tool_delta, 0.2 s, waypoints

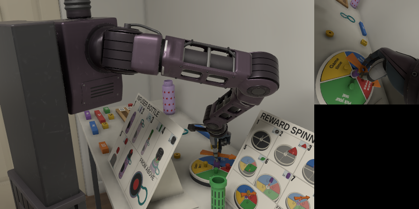R 183 511 997, 2 100 3, 34 -4 94, 19, tips 13 21 105, 20 53 106, 5 52 106, -8 35 50, -18 34 46. Base. Camera 596, -2 31 95, 100 5 0

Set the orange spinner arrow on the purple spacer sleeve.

R498500516500500500486t501508498i499494498m500498499r500500500l500500500 B500500500
